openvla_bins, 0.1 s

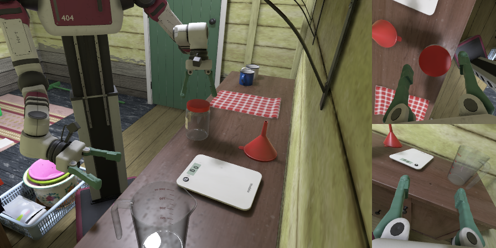R -208 120 669, 94 33 -5, -20 47 -86, 100. L 46 -108 911, 1 97 24, -99 5 -14, 100. Camera 518, 2 -88 -48

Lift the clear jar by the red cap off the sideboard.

128 128 128 128 128 128 255 128 132 131 128 127 128 255
